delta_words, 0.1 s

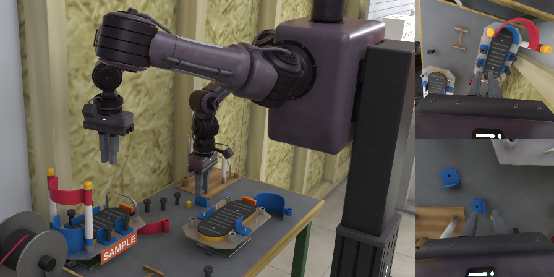R 19 701 1463, 0 100 1, -45 1 -89, 29. L -213 482 1151, 0 100 0, -92 0 39, 13. Base. Camera 760, 2 34 94, 100 -5 0

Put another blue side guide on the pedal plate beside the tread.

R down 4 away 1 tipaway 0 L down 1 tipaway 0 B500500500
